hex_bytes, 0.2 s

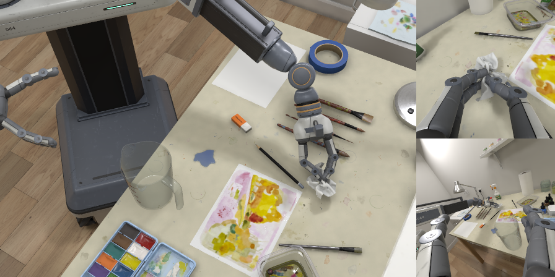R -356 814 636, 99 9 4, 1 37 -93, 126, tips 0 -75 146, 12 74 147, -12 74 147. L 231 1102 632, 19 64 -74, -98 13 -14, 0, tips 0 5 146, 12 -4 147, -12 -5 147. Camera 1147, -4 83 56, 100 4 0

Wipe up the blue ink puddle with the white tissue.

80080080080080080000080080080080080080080080080089D92F6A07087C592DFFF8007D87E18008157EC80081A7E3
